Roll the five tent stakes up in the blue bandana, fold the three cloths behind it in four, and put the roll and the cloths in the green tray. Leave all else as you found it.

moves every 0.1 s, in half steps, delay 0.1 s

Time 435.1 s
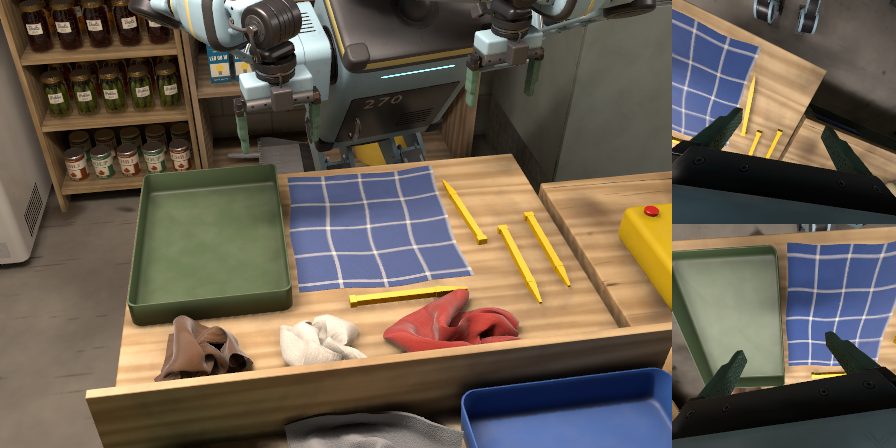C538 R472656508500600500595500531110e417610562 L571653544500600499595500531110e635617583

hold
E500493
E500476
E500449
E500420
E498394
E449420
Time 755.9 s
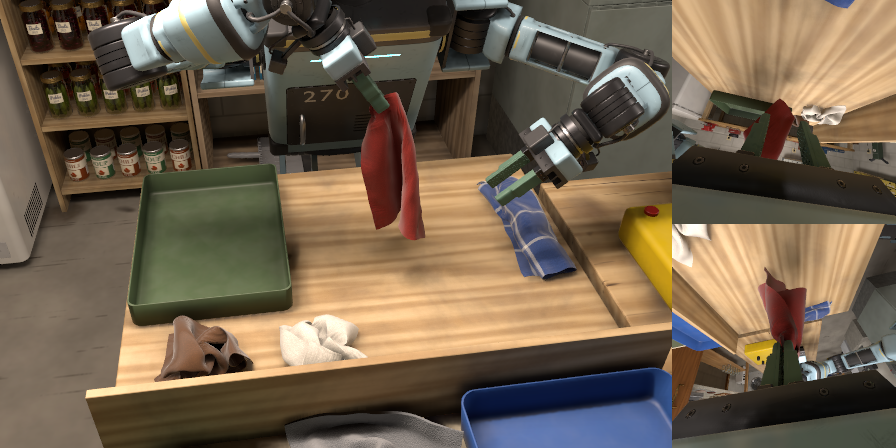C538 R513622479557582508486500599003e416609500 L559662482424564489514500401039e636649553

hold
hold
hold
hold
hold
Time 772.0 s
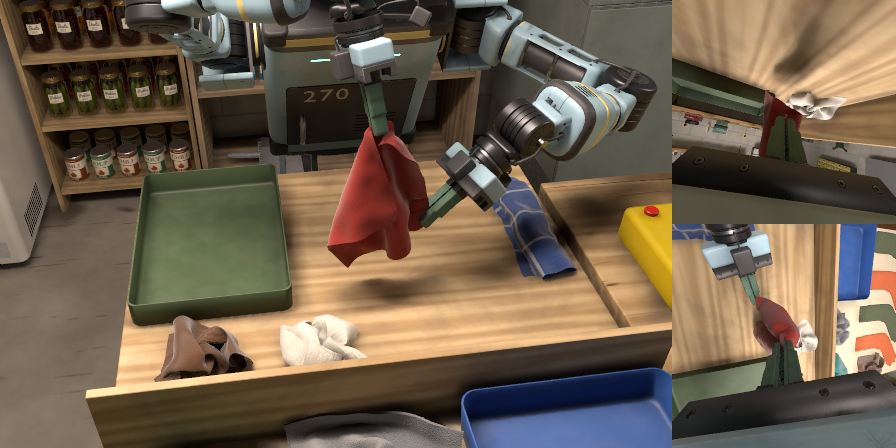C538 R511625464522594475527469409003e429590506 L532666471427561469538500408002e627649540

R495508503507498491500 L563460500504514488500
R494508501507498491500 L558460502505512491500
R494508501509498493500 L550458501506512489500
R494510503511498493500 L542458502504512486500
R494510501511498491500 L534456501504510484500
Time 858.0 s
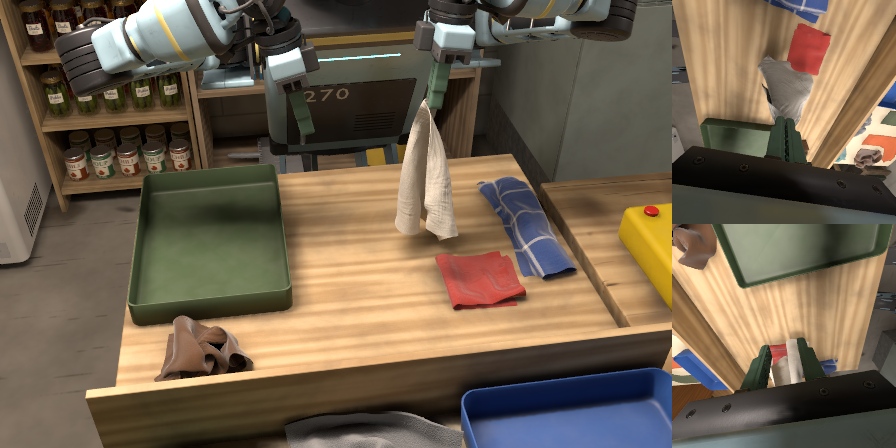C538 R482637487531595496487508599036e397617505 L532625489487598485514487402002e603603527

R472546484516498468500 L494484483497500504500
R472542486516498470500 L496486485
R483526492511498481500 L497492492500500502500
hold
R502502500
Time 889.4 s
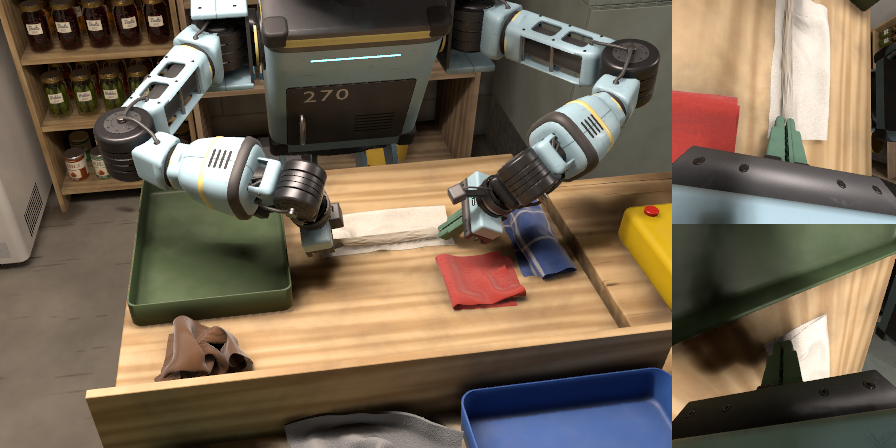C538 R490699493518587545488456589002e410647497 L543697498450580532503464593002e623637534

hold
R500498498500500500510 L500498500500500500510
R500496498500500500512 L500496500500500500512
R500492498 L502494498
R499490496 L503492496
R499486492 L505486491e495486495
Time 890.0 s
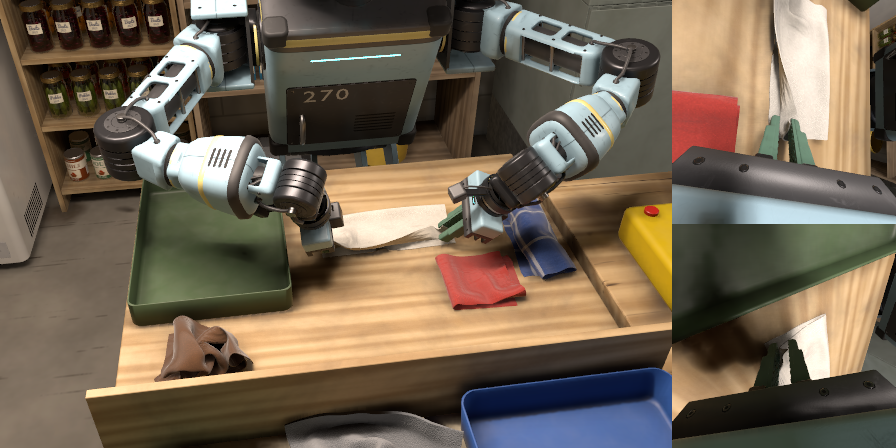C538 R490697493518588545488456589014e410646497 L543696498450580532503464593014e623636534

R497482490500500500504 L508480489500500500504
R494476485 L508476489
R489472480500500500503 L507476491500502500503
R481466473494502503500 L505474493490512497500
R474464470487502504503 L500474498482524496504
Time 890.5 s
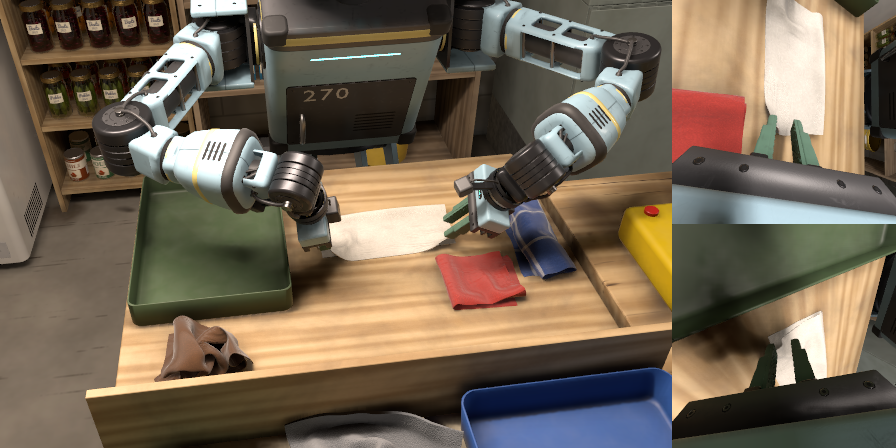C538 R488691488518588544488457590021e409642497 L545690495450580532504465594021e623632534

R468460467483502506500 L498472502478528495500
R464458465483502506504 L497472504478528495503
R464458465483502506500 L495470503478528495500
R463460463483502508503 L495472503479528493503
R462458465483502508500 L495472503479528493500
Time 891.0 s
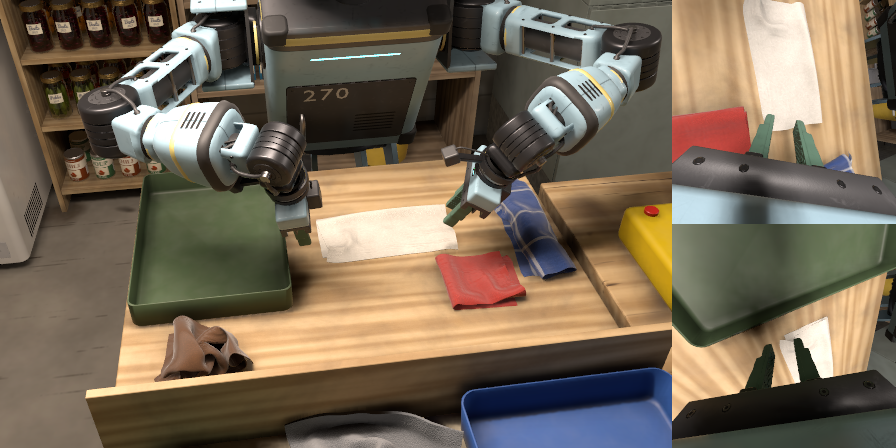C538 R479680479514594530492471595031e404634499 L544682495462589527527483595031e621627533

R463456463483502506503e483464510 L495472503478530495503
R464458465483502506500 L495470503478530495500e492472499
R466460467485502506500 L496474501480526495500e494470501
R479476479491502505500 L496484501488516496500e496486499
Le500498500
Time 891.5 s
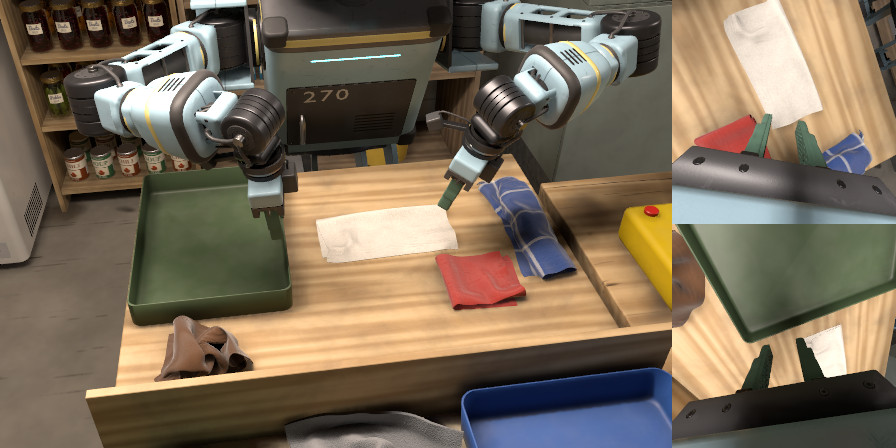C538 R470669469509598515495485599034e401627501 L543675496473595517550499586034e619621533

hold
R502500500
L500498500
hold
R493500489498506502500 L486502500496508499500
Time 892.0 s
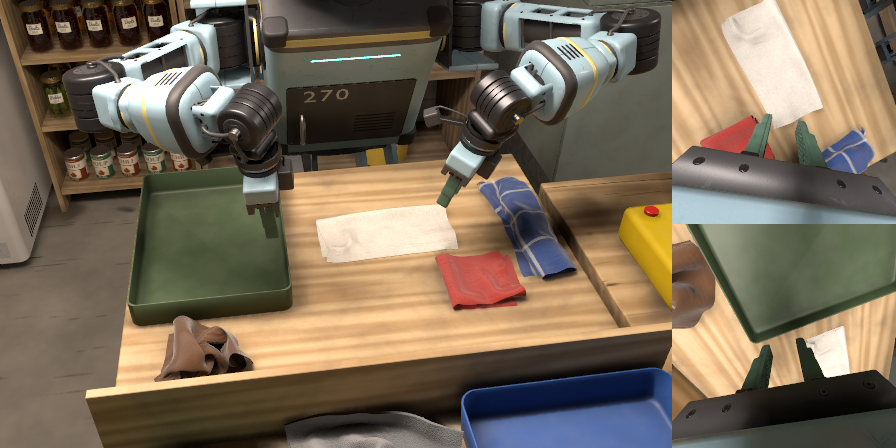C538 R470669469508599515496485599034e401627501 L543675496474595517551499586034e619621533

R482500471494516503500 L461508503490520497500
R471498458491526507503 L443512504489530494503
R468498453491528507500 L437512505487532494500
R470496452491528507500 L439512504487532494504
R470496454491528509500 L439512504486532496500e444492466
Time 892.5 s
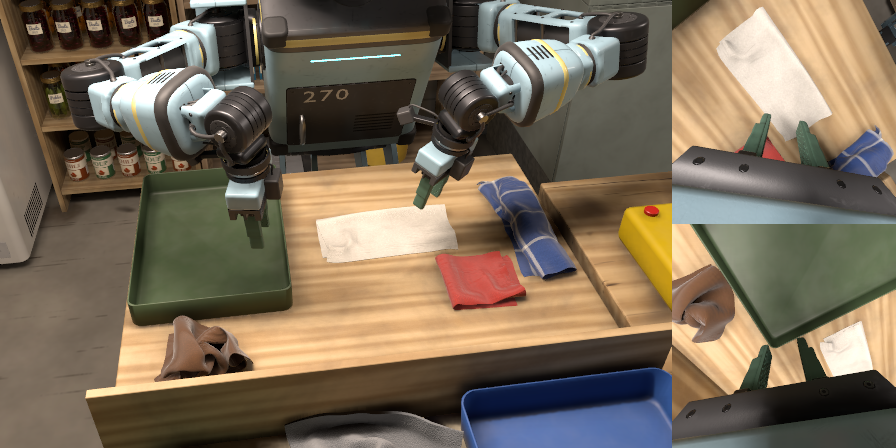C538 R465669461506599509512491599037e400626501 L532677497480597514567503574037e611620526

R470498454491528509503 L439512504488534496500e440490468
R472498456491528507500 L439514504487534494500
R475498458493530505500 L441516504489530494500
R481500461495532503500 L443520502493528493500
R485502464498534502505 L445524501493526491504
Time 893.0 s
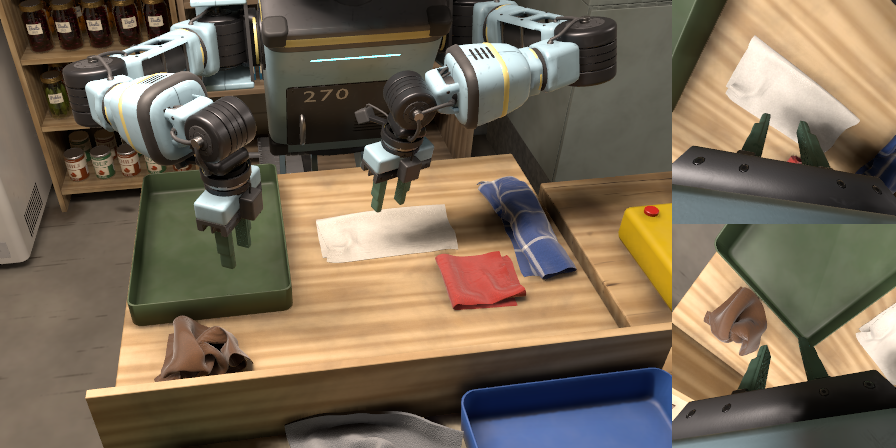C538 R456668448500600500542500591040e403625501 L514681498490599507588506548038e591619516

R486504466500534500500 L445526503493524491500
R488504468500534500500e515494492 L445524503495526491500
R488502468500534500500 L447524501495526491500
R488500466498534500505 L447526501495526493500
R488504468498534500500 L445526501495526493500e426504492
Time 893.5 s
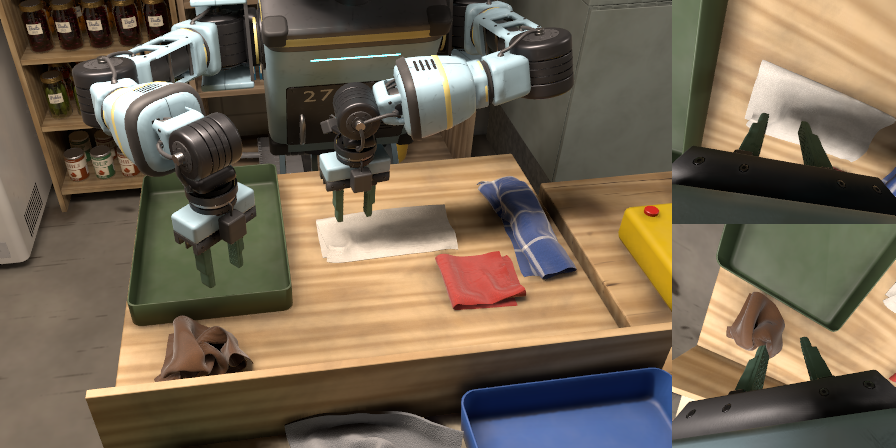C538 R453669439500600500566500575045e406624499 L501687498499600504596500527042e576620511

R489502474500528500500 L458520500495520493500e444500496
L480508501
hold
hold
L500500500
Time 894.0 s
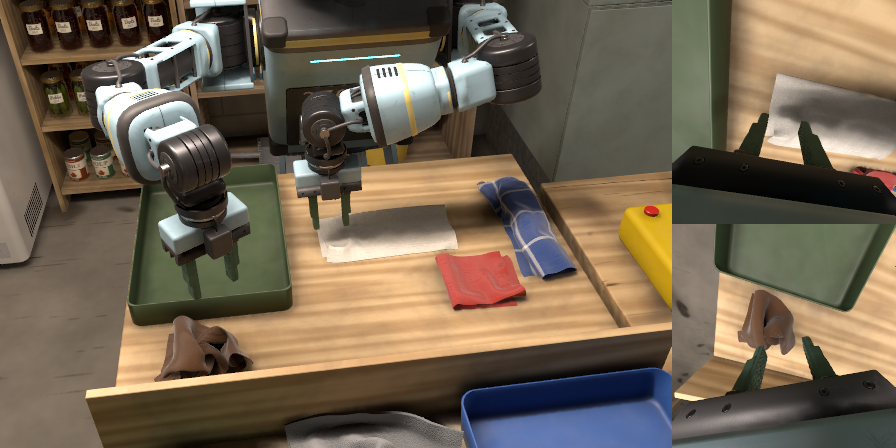C538 R451669434500600501579500561050e410624498 L493691498504600501599496514042e565621510

L496508499500500500503
L494520499
L492526501
L492526501
L494524499
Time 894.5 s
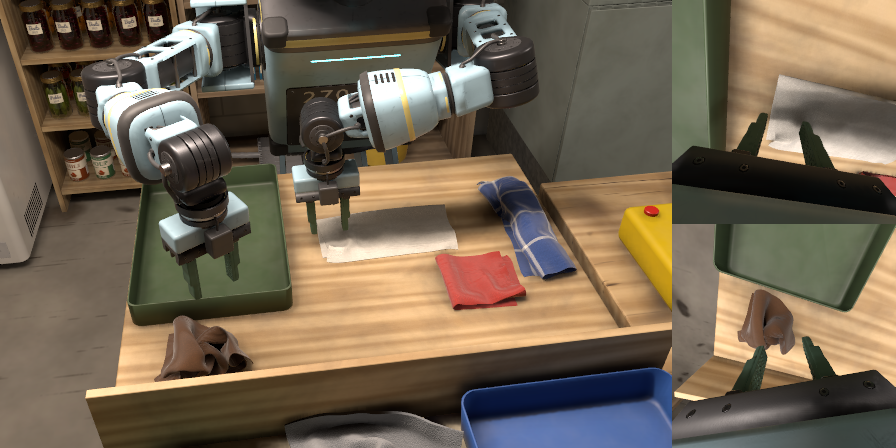C538 R451669434500600500579500561050e409625498 L491695498504600501599496513045e563624510

L496520499
L498516500
L500514500
L500510500
hold
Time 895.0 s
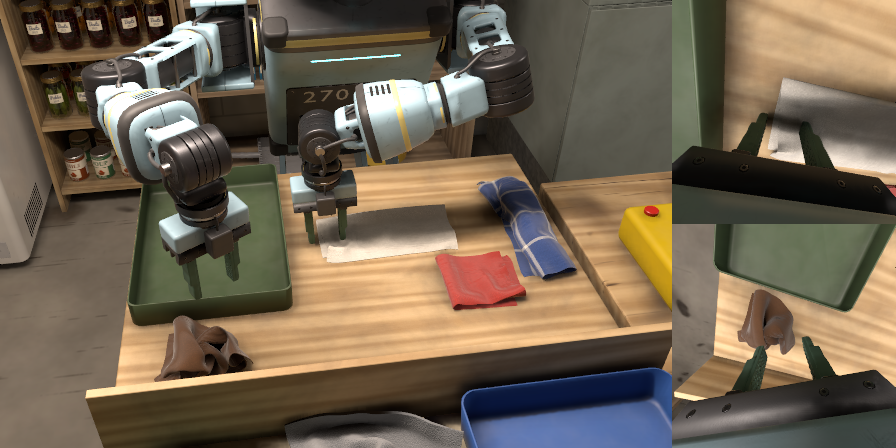C538 R451669434500600500579500561050e409624498 L490700498504600501599496514045e562627509

hold
L500504500
hold
hold
L500504500500500500496
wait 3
L500504500500500500495
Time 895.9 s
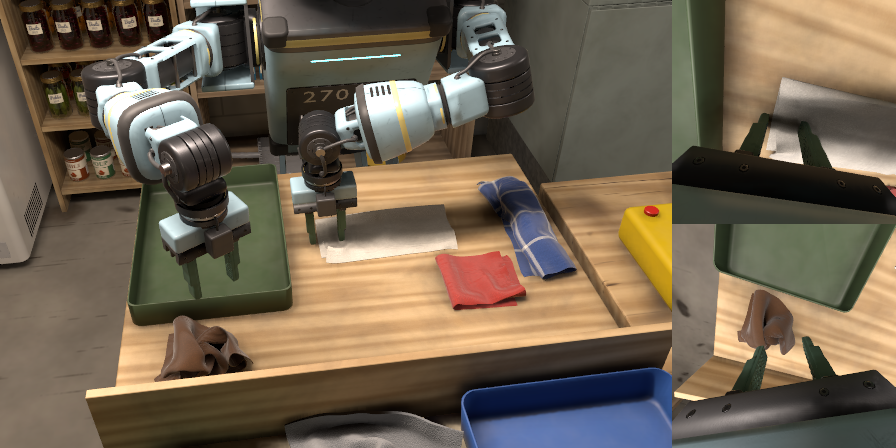C538 R451669434500600500579500561050e409625498 L490700498504600500599496514041e562627509

hold
hold
L502504500
L502504500502500500495
hold
hold
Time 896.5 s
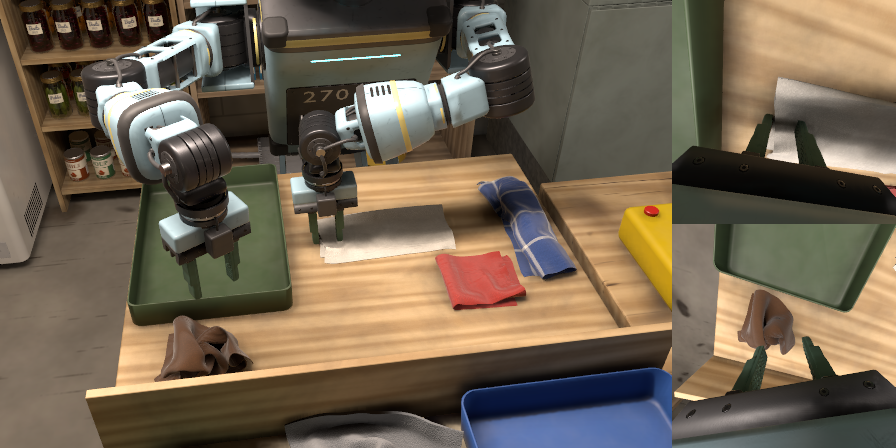C538 R451669434500600500579500561050e409625498 L491700498504600501599496514032e562627509

hold
L500504500500500500496
hold
hold
hold
L500504500500500502495
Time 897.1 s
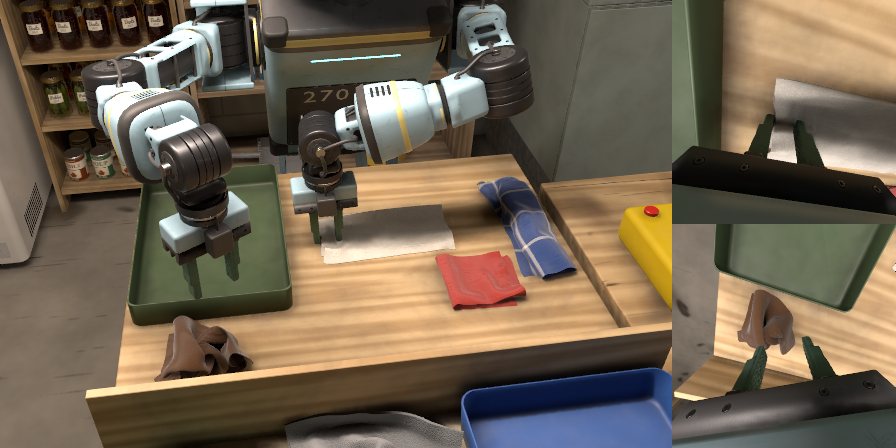C538 R451669434500600500579500561050e409625498 L491700498505600501599495514029e562627509

hold
hold
hold
L502506500500500500495
hold
hold
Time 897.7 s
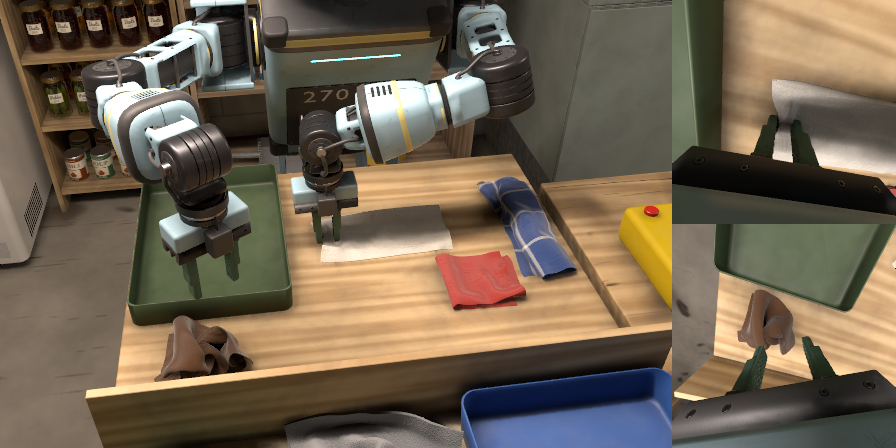C538 R451669434500600500579500561050e409625498 L491700498504600501599496514020e562627509

hold
L500506500500500500496
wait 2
L500506502
L500506502500500500494
L500506500
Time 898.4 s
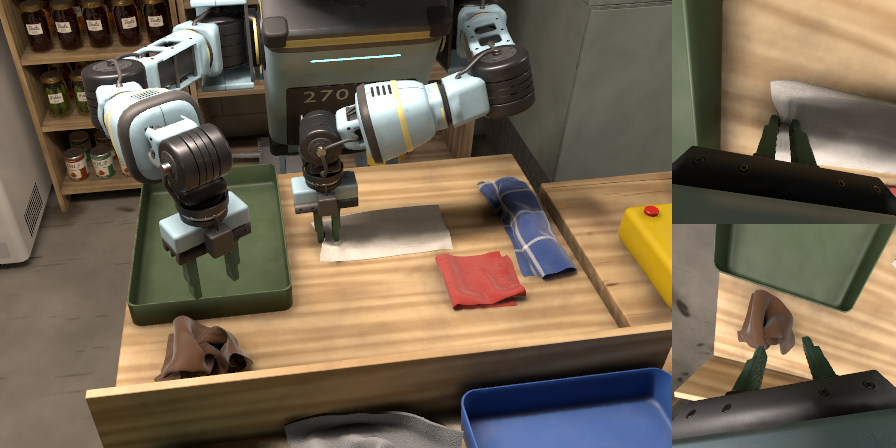C538 R451669434500600500579500561050e409625498 L491700498504600500599496514012e562627509

L500506500
hold
L500506500502500502496
hold
L502506500
L502506500500500500495
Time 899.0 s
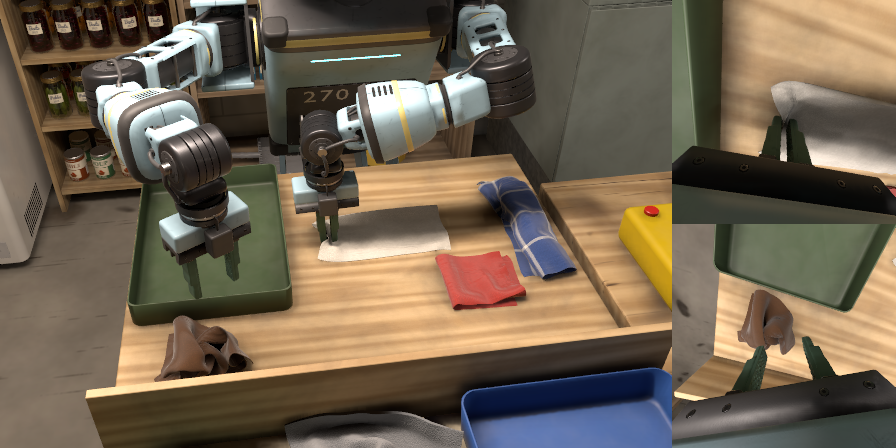C538 R451669434500600500579500561050e409625498 L491700498504600501599496514009e563627509

hold
hold
L502506500
hold
hold
hold
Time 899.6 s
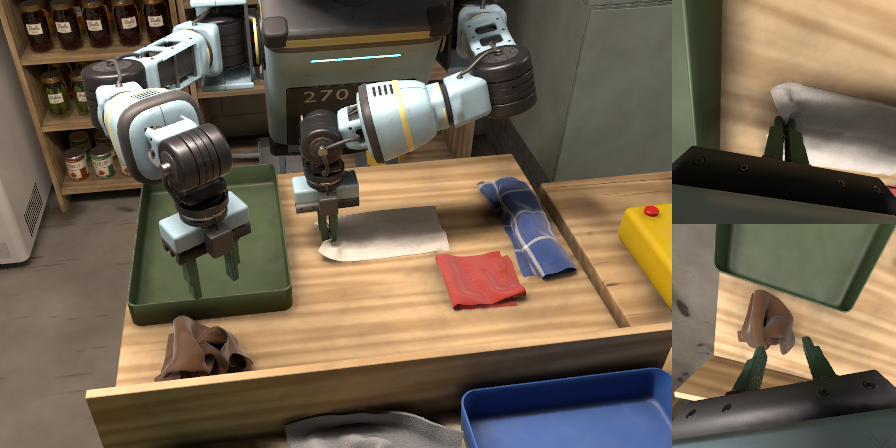C538 R451669434500600500579500561050e409625498 L491700498504600500599496514005e563627509

hold
L504496501
L506486501
L506478501
L504476501
L504484501
hold
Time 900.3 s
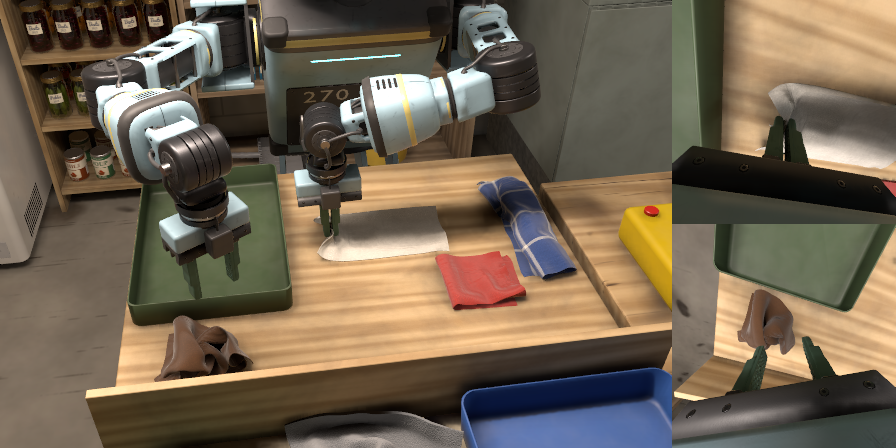C538 R451669434500600500579500561050e409624498 L492696499504600501599496514004e565624510

L500500500
Le494490501
hold
hold
hold
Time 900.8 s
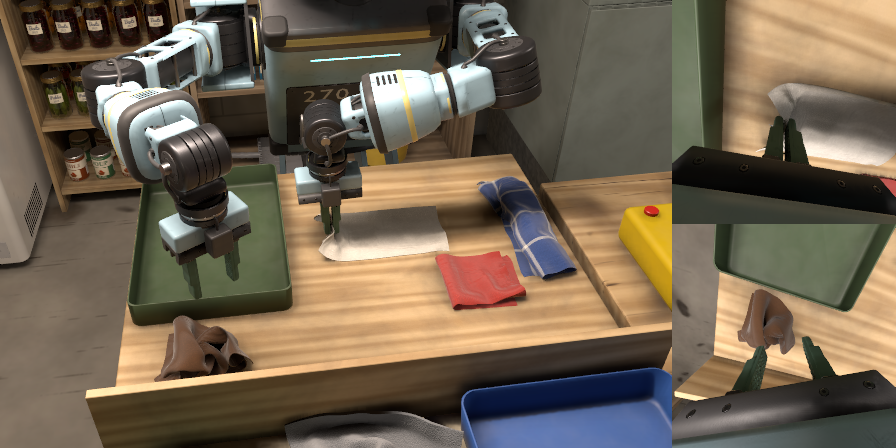C538 R451669434500600500579500561050e409624498 L493695499504600501599496514004e564623510

L506480499499500506500
L514460500498500512500
L520454501498500514500
L524458501498500516500
L530462502498500518500
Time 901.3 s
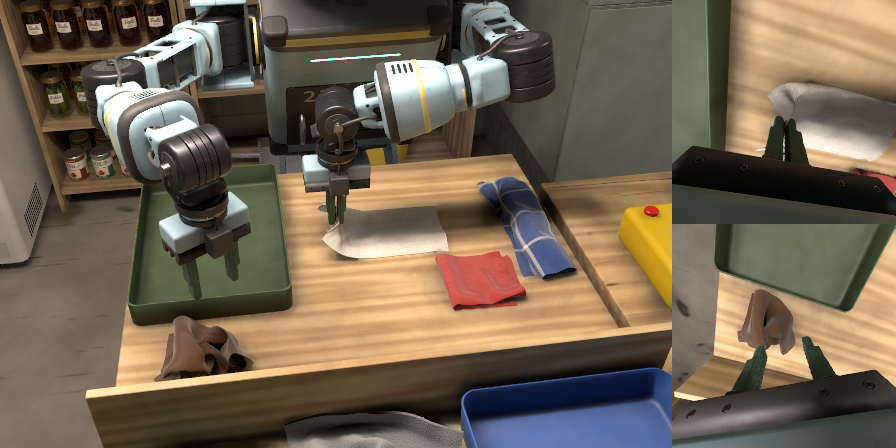C538 R451669434500600500579500561050e409624498 L496688499496600499599505514004e575620511

L536468503497500520500
L542474506497500522500
L546478506497500524500
L548484506497500524500
L550492507497500522500e586520536
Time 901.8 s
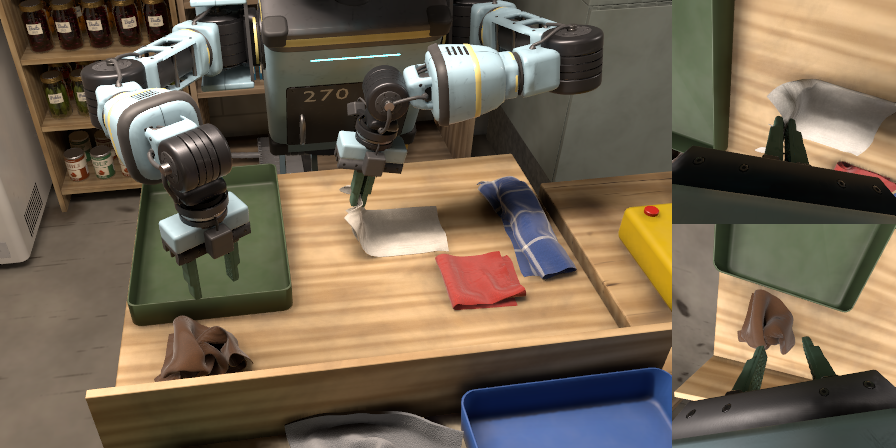C538 R451669434500600500579500561050e409624498 L506680500475597496596525513004e598622518

L548500507497500522490e583522542
L548506507499500522500e577526545
L546514506499500520500
L544518506497500520500
L540524505498500518500
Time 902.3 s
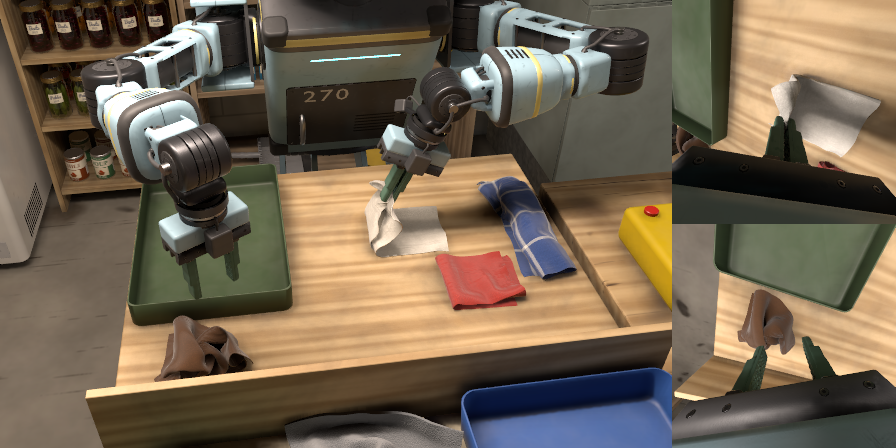C538 R451669434500600500579500561050e409624498 L519681502456590494589544512003e618630530

L538528505498500518500
L534530505498500516500
L532530504498500514500
L530532504498500514500
L526530504498500514500
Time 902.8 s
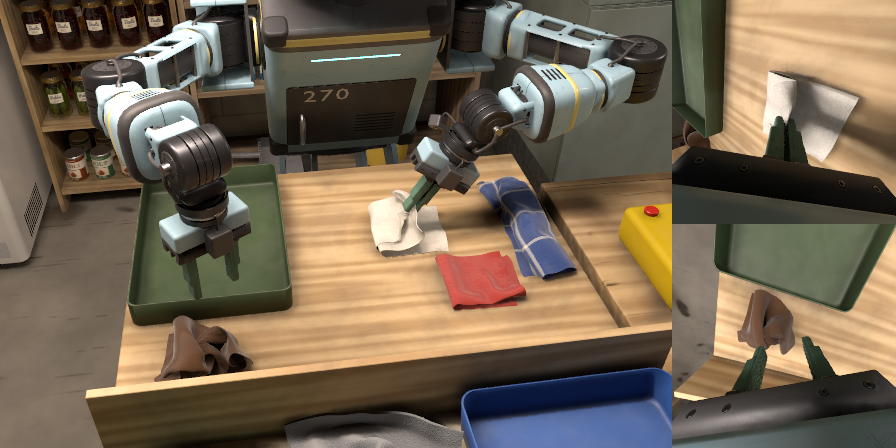C538 R451669434500600500579500561050e409624498 L529689503443582492581557511003e630639542

L516518502
hold
hold
hold
hold
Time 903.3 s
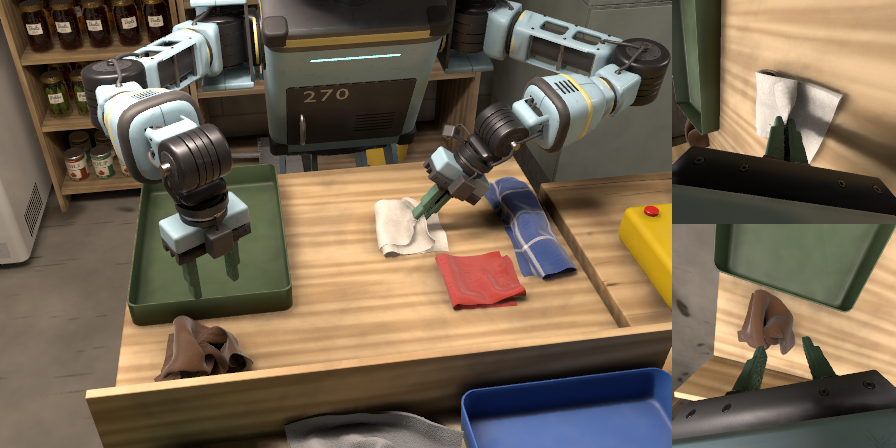C538 R451669434500600500579500561050e409624498 L532692504439579491578561510003e632642546

L504506501
L506510501500500498500
L506512501501500496500
L506510501501500494500
L504508503
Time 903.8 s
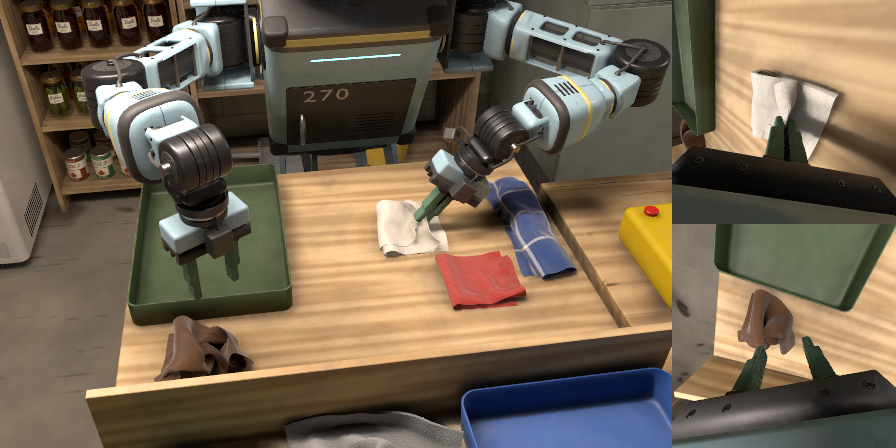C538 R451669434500600500579500561050e409624498 L533694504441580492580560511003e632642546

hold
hold
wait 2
L500496500500500500510
L500492500500500500520
L502490500
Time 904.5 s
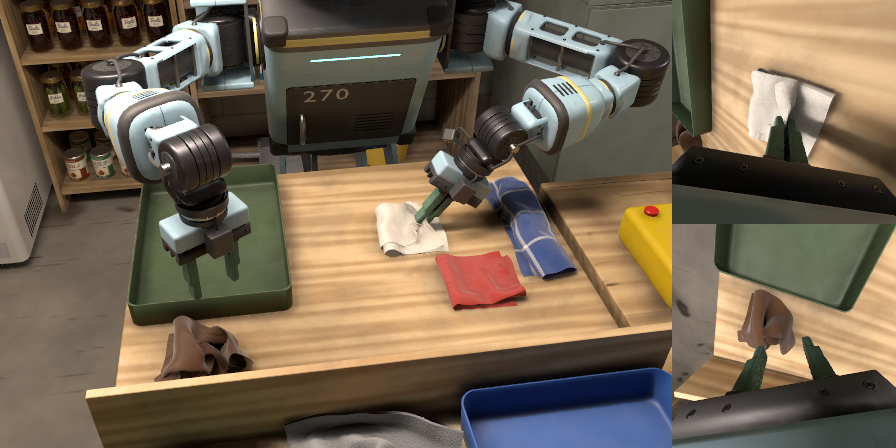C538 R451669434500600500579500561050e409624498 L533695504442581492580559511008e632642545

L504488501500500500504
L508484499
L512480502
L514476504
L514474504500500498503e509482511
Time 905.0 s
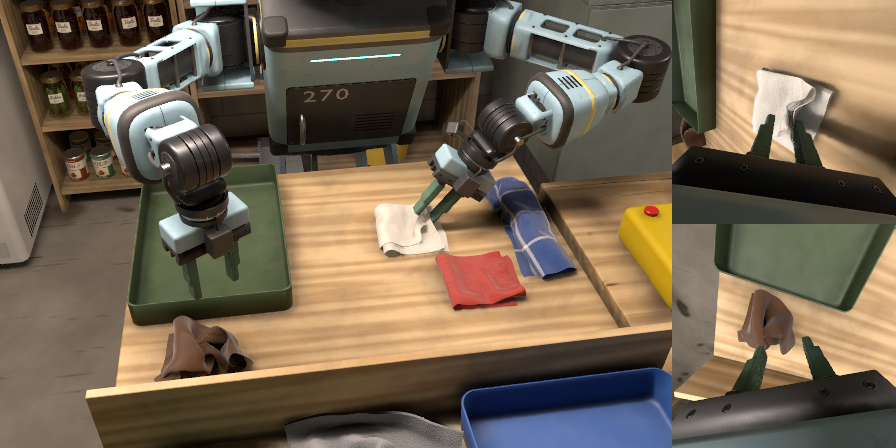C538 R451669434500600500579500561050e409624498 L535690504442581492580559511026e634640548

L511470506502500488500e495468493
L509468507504500474500
L507466509504500468500
L505468507504500470500
L503480505503500480500
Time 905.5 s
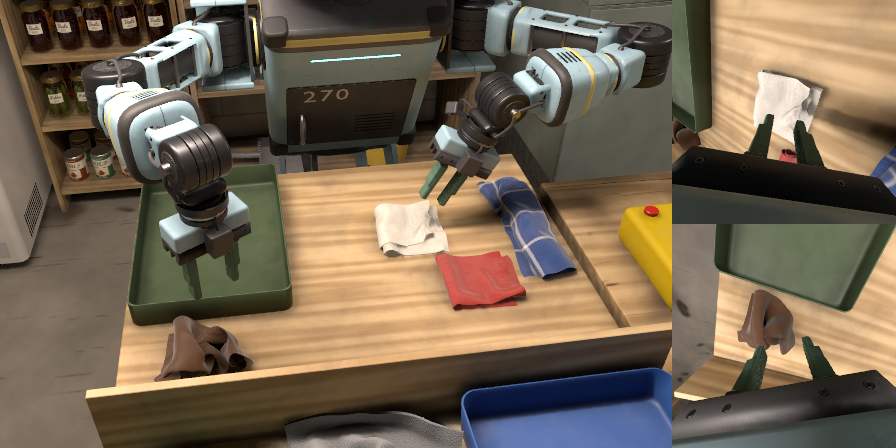C538 R451669434500600500579500561050e409624498 L538682506455589493588545512029e631632544

hold
hold
hold
R506518485494506499495
R510536469490514497500
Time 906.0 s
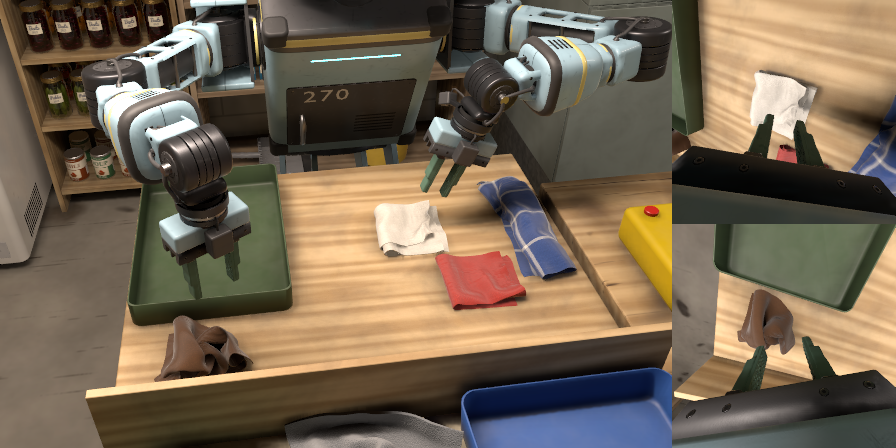C538 R451669434500600500579500561050e410625497 L538680507463593494592537513029e629628541

R513544465489516494496 L500500500
R513542465489516494493
R513542467489514494495
R512542471488514496500
R507538477492510497500e506510499
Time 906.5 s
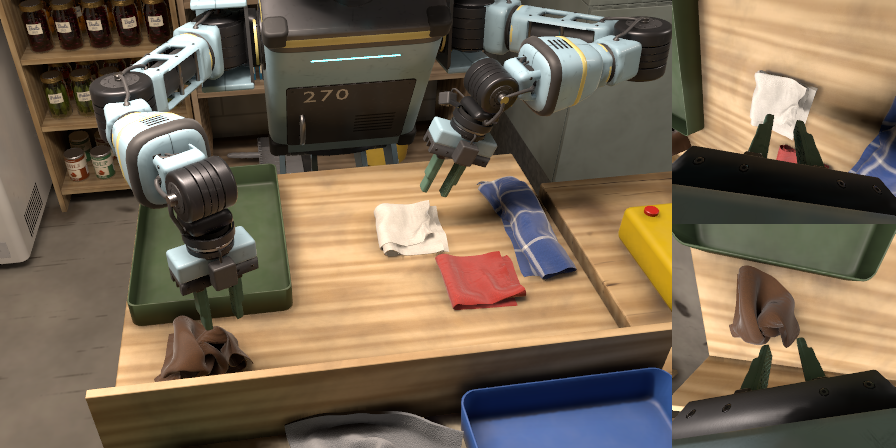C538 R454681425504599490587502549036e413631496 L538680507463593494592537513029e629628541

R506536485e508512499
R503534490e508516497
R503536494e506518499
R501534496
R503532496
